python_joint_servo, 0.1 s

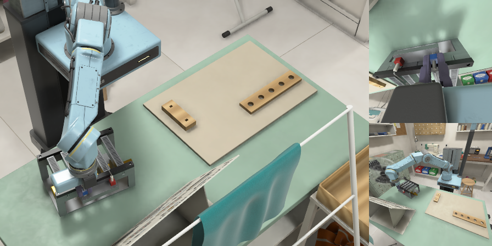R joints 28 53 -17 57 -10 84 -55, 605 -380 99, 0 0 -100, -21 -98 0, 13. Torso joints 517. Camera 1408 -803 1369, -48 45 -75, 66 75 3
arm.servo_j([0.485, 0.933, -0.289, 0.996, -0.179, 1.471, -0.956])
arm.gripper.move(0.013)
torso.move(0.517)

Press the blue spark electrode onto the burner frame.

arm.servo_j([0.484, 0.936, -0.288, 1.004, -0.173, 1.457, -0.951])
arm.gripper.move(0.000)
